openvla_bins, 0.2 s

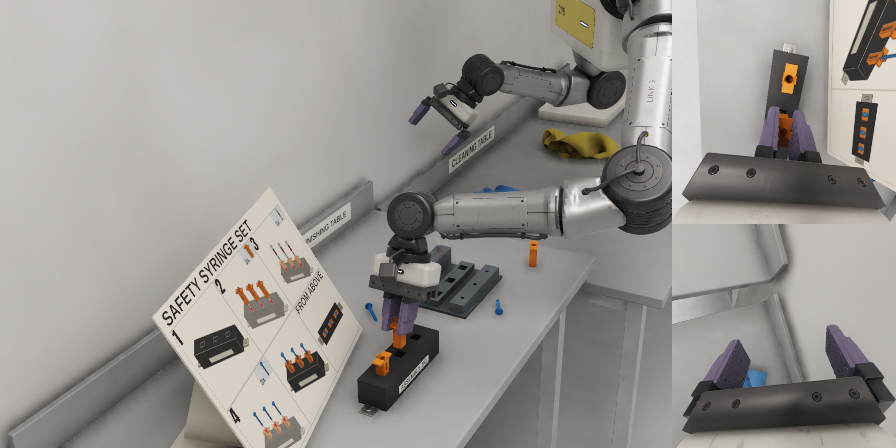R 215 -201 1987, -63 73 27, -67 -68 29, 94. L 96 155 1371, -14 98 13, -85 -19 50, 15. Base. Camera 837, -5 -90 -43

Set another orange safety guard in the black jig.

128 128 128 128 128 128 255 127 131 129 128 128 128 28 128 128 128
